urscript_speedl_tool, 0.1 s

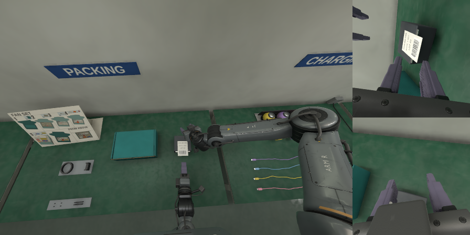R 65 704 266, -27 74 61, 92 0 40, 55. L 44 760 42, 1 49 87, 0 87 -49, 34. Base. Camera 899, 0 90 44, 100 0 0

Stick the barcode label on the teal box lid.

speedl(in_tool([0.000, 0.000, 0.000, 0.00, 0.00, 0.00]), a=5) # right
rq_move(105) # right
speedl(in_tool([0.004, 0.040, 0.085, 0.37, -0.06, 0.02]), a=5) # left
rq_move(163) # left
set_base([0.000, 0.000, 0.00])
